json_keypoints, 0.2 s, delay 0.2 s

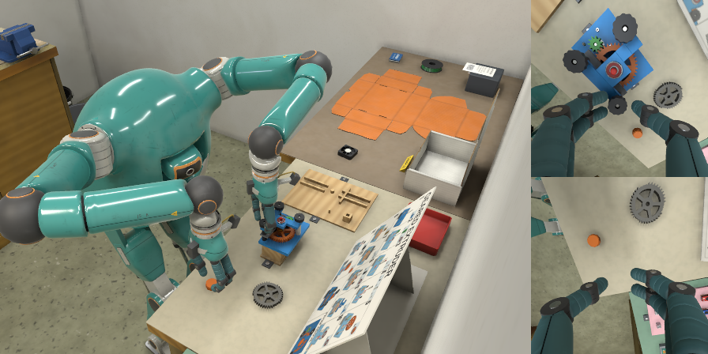R 461 -242 980, -1 0 -100, 100 -6 -1, 29, tips 0 -24 145, 12 22 146, -12 23 146. L 447 -34 973, 0 0 -100, 80 -60 0, 31, tips 0 25 145, 12 -23 147, -12 -23 147. Base. Camera 937 -683 1783, -46 62 -64, 80 61 1
{"right": {"points": [462.4, -242.0, 1099.6, 436.0, -240.5, 980.0, 485.4, -243.7, 979.3], "thumb": [0.0, -23.9, 145.0], "index": [11.5, 22.5, 146.4], "middle": [-11.5, 22.8, 146.0]}, "left": {"points": [447.2, -34.3, 1092.7, 467.1, -49.2, 972.6, 426.7, -18.8, 972.8], "thumb": [0.0, 24.5, 145.3], "index": [11.5, -23.1, 146.7], "middle": [-11.5, -23.1, 146.5]}, "base": [0.0, 0.0, 0.000]}

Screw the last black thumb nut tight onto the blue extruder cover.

{"right": {"points": [462.4, -242.0, 1099.1, 435.9, -240.5, 979.5, 485.4, -243.7, 978.8], "thumb": [0.0, -23.7, 144.9], "index": [11.5, 22.6, 146.4], "middle": [-11.5, 22.5, 145.9]}, "left": {"points": [446.4, -32.8, 1092.1, 471.1, -26.1, 972.2, 421.6, -38.1, 972.1], "thumb": [0.0, 24.6, 145.2], "index": [11.5, -23.5, 146.6], "middle": [-11.5, -24.0, 146.7]}, "base": [-0.1, 0.1, 0.000]}
